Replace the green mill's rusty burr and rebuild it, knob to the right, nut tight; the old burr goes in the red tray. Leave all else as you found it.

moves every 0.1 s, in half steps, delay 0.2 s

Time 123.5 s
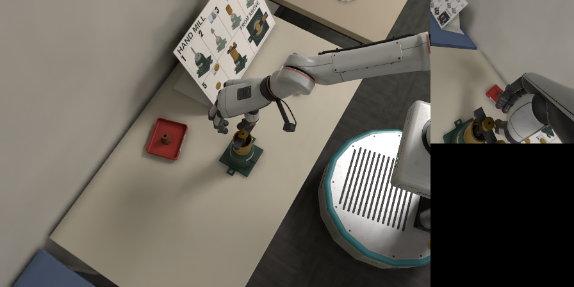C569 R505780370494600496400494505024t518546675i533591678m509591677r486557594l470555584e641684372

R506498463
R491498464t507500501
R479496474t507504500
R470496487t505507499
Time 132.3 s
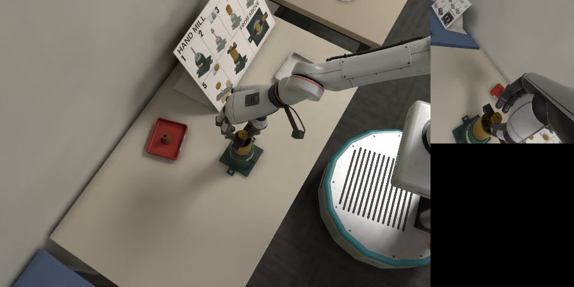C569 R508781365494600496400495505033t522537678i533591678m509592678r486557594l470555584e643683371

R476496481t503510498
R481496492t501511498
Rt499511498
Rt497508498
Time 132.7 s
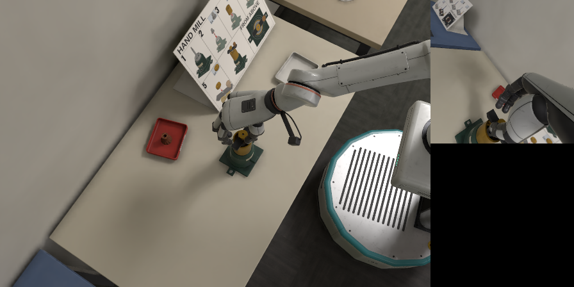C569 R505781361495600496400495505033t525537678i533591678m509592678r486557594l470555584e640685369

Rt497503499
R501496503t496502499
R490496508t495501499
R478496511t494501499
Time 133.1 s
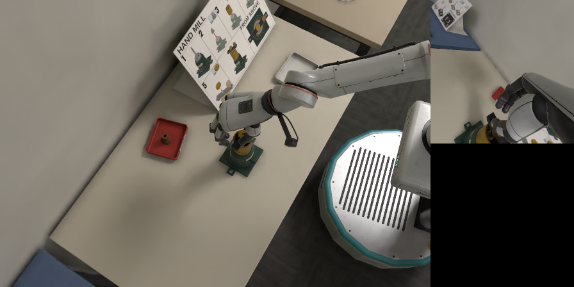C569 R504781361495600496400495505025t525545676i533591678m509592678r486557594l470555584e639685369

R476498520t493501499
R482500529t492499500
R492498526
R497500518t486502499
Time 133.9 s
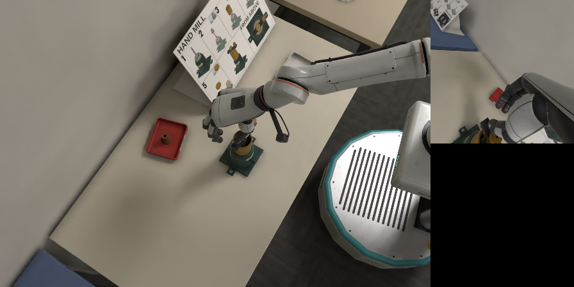C569 R499780363495600495400495507029t530541677i533591678m509592678r486557594l470555584e635687370

R502484494t476505497
R519480501t477505497
R542478517
R556494517t497499499
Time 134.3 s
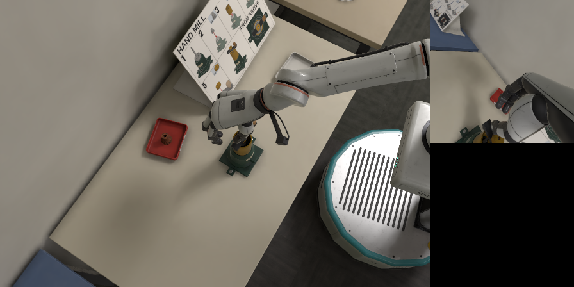C569 R500778362494600496400494506024t510546675i533591678m509592678r486557594l470555584e637686370

R554508513t510496502
R535518509t515496502
R514522505t513497502
R502516501
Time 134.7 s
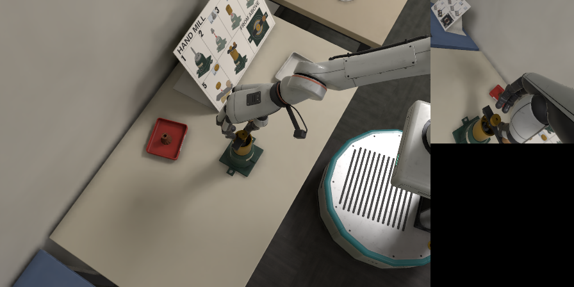C569 R510780365494600496400494505027t517543676i533591678m509592678r486557594l470555584e646683371

hold
hold
Rt501500500
Rt501502500i500499500m500497499
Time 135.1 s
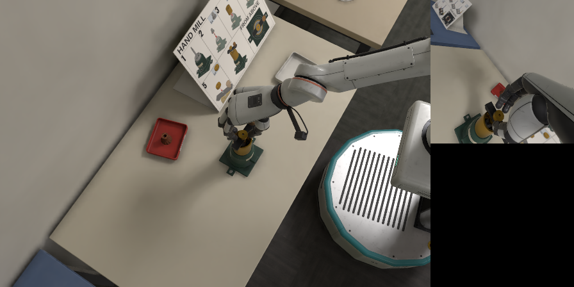C569 R510781365494600496400495505028t521542676i533591678m509592678r486557594l470555584e645683371

R504498501500502500500t501505500i500496500m500494499
R504498501500504500500m500494500
R502498501499504502500t500499500i500496500m500495500
R500500500499504502500i500496500m500501500
R502500501i500496500m500501500
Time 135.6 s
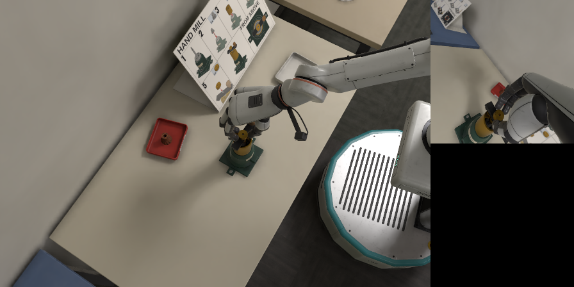C569 R510781365494600496400495507022t521544677i533588678m509587678r486557594l470555584e645683370

Ri500496500
Rt501503500i500499500m500499500
Rt501510498i499497499m500495498r500500497l500501498
Rt501512497i499496498m499494498r500500496l501500496
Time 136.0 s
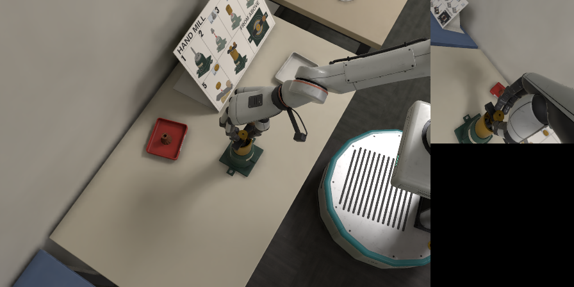C569 R510782365494600496401494508023t521542677i534585678m509587678r486557594l470555584e645683370

Ri499495498r500500496l501501496
R503498499500506500500t501514496i499493497m499494497r500500496l501501496
R503498499500518500500t501516495i499492497m500494497r500500496l501501496
R503496499500530500500t502517495i499491497m500493497r500500496
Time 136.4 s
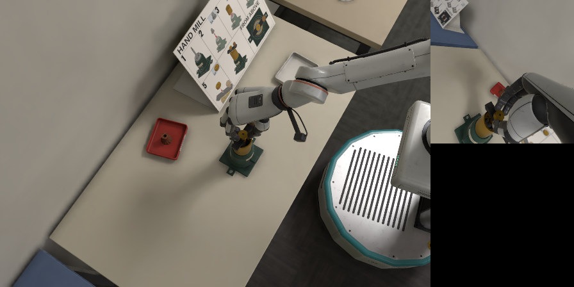C569 R510782365494600496401494510018t521545676i533584678m508585677r486557589l470556580e645683370

R503496499500536500500t503518495i498491497m500492497r500501496l500501497
R503496499500540500500t504520494i498489497m500491497r499501496l500501497
R502496501500544500500t505521493i497489496m500490496r499501496l500501497
R502496501502544501500r499501496l500501497
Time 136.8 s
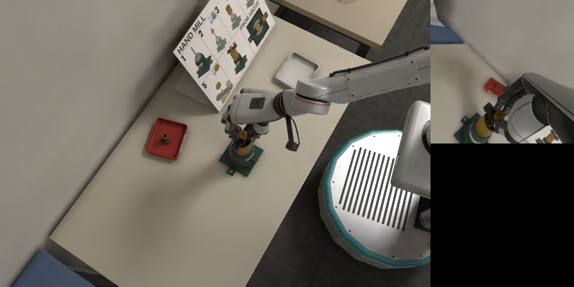C569 R511782365493600497406495535016t518547675i534584677m509585677r486558584l470558576e645683368

R502496501502530501500t508518495i498491497m499491496
Rt509515496i498493498m499492497r500502498l500501498
Rr500502499l500501499
Rt510517495i498492497m500491496r500502499
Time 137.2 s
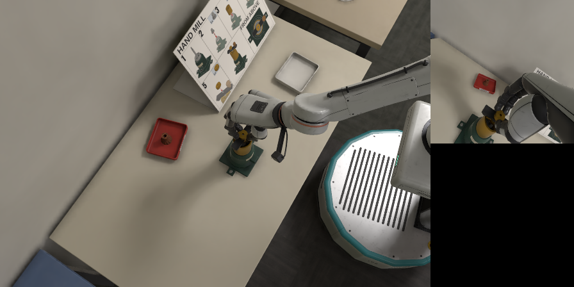C569 R510782365492600499416494554016t516547675i534583677m508585677r486559580l469559573e642684366

R502496504501502498500t510521493i497490496m500490495r499502499
R502496504500516500500
R502496501500530500500t510521493
R502494501500536500500
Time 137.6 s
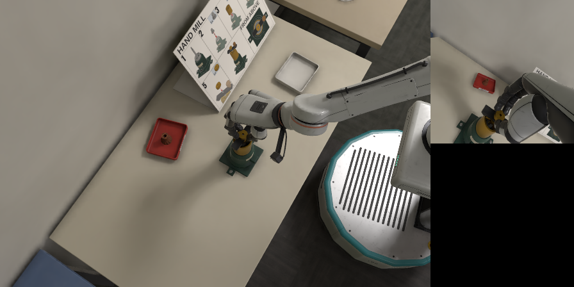C569 R510782365493600500420494560016t517547675i534583677m509584677r485561579l469560572e642684365

R502496501500536500500
R503496502500524500500
Rt512521493
hold
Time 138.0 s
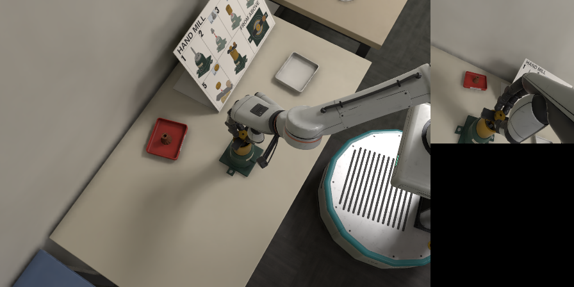C569 R510782365493600501434494575016t517547675i534582677m509585677r485561579l469560572e637686363

hold
R502494504t506511498i499495499m500494498
Rt499500500i500499500m500499500
Rt499499500i500501500m500501500
Rt500499500i500502500m500502500
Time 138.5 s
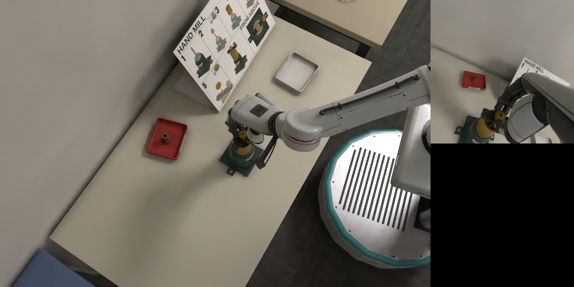C569 R510782365493600501434494575017t517545676i534583678m509586678r485561579l469560572e637686363

R505496503t501499499i500502499m500503499
R504494501t501499500i500503500m500503500
R504482501t502494500i499510500m500507500r500498505l501498504
R504466501t503493501i499511501l500498504
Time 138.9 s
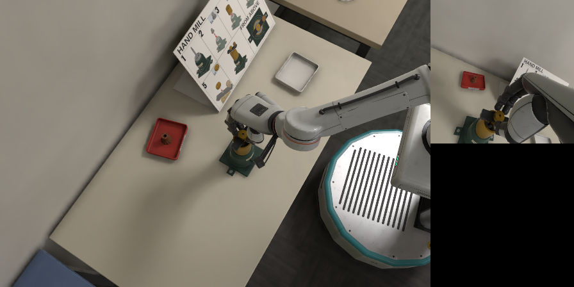C569 R510781365493600501434494575023t517543675i534586677m509588677r485561579l469560572e637686363

R506448502501498503500t503496501i500507501m500505501r500498510l501497508
R516436501501498506500i500502500r500499507l500499505
R538440502501494516500r500500505l500500504
R559448502501490523500r500500503l501500502
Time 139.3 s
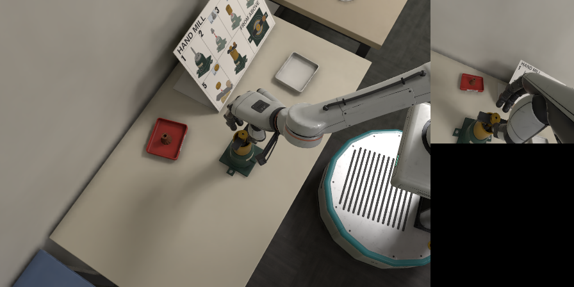C569 R511771365491600502434493575036t520537676i534596678m509595678r486558589l469556580e642684364

R574464502502488528500t501500500r500500503l501500502
R577474502503488531500l501500502
R574482502501488530500r500499502l500500502
R574482502501488530500
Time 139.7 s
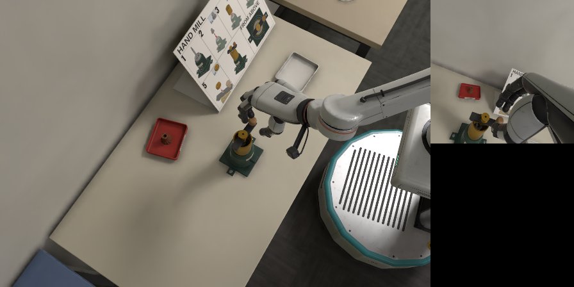C569 R524762365470595502431477569036t521538677i533595678m509595678r486558592l469557582e666679369

R575482503501488530500r500499501l501499501
R571484503501488527500l501499501
R557488503500490522500
R537492503500494514500
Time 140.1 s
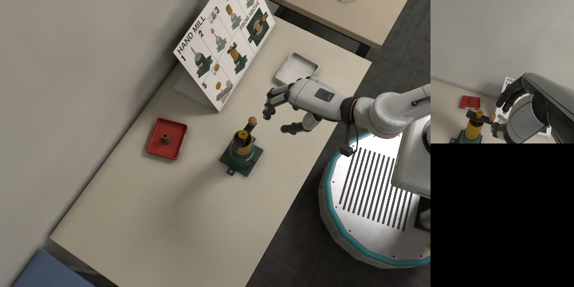C569 R537758366451587500432461562036t521538677i533595678m509595678r486557594l469556584e690680375

R518496503
R503500502500500500500
R499500502
hold
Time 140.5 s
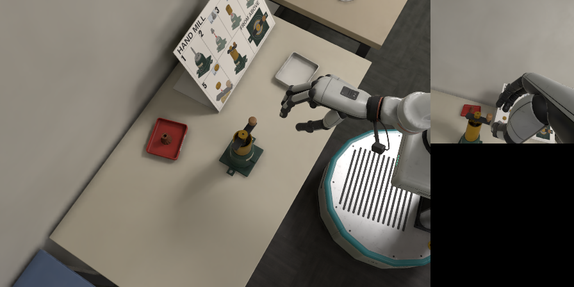C569 R544757366443582498434455559036t521538677i533595678m509595678r486557594l470556584e697682377

R501498503500500500500
hold
hold
hold
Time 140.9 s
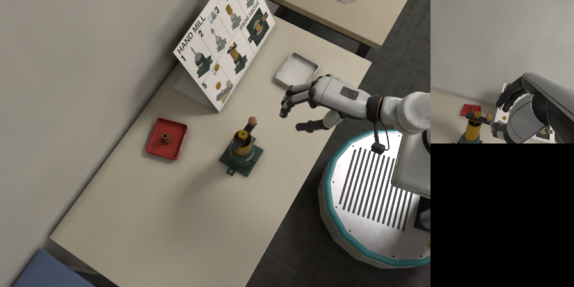C569 R543757366443582498433455559036t521538677i533595678m509595678r486557594l470556584e697682377

hold
hold
hold
hold
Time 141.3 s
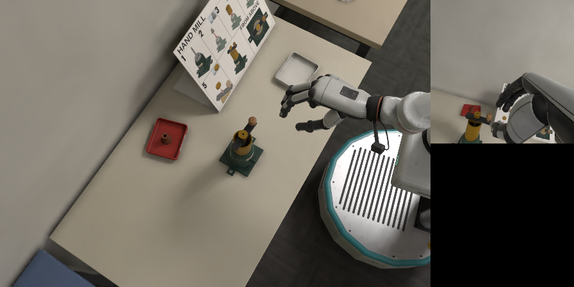C569 R543757366443582498433455559036t521538677i533595678m509595678r486557594l470556584e697682377

hold
hold
hold
hold
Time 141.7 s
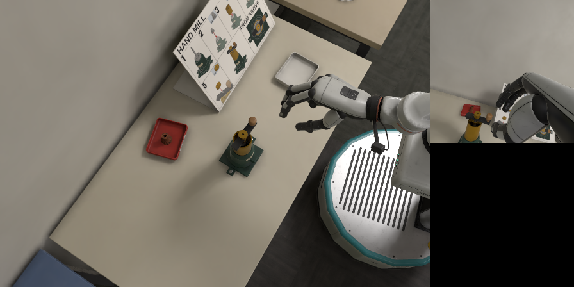C569 R543757366443582498433455559036t521538677i533595678m509595678r486557594l470556584e697682377

done
